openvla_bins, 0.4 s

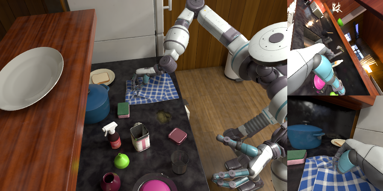R -45 -50 1470, -37 83 41, -86 -48 18, 0, tips 23 54 149, 27 72 154, 6 70 154. L 254 208 781, -95 -13 28, 27 -78 57, 119, tips 21 13 152, 30 -130 154, 6 -130 154. Camera 1008, -7 -72 -69

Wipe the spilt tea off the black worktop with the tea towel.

127 108 109 128 128 128 0 128 128 128 128 127 127 128 128 128 128 128 128 128 128 128 255 128 128 128 128 128 128 128 128 128
